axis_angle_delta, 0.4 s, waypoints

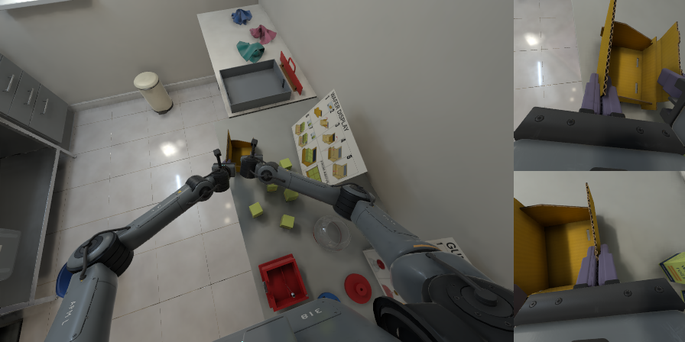R 606 -125 868, 59 -25 -77, -30 -95 8, 7. L 607 6 881, 68 -20 -70, -29 -96 -1, 7. Base. Camera 217 -18 1616, 38 -12 -92, -30 -95 0

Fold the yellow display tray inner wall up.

right position: 0.2 1.0 -0.2; rotation: 0.91 -0.39 -0.10 5.0; gripper: 0.0
left position: -0.5 -1.2 -0.1; rotation: -0.68 0.27 -0.68 0.7; gripper: 0.0
base: 0.0 0.0 0.0
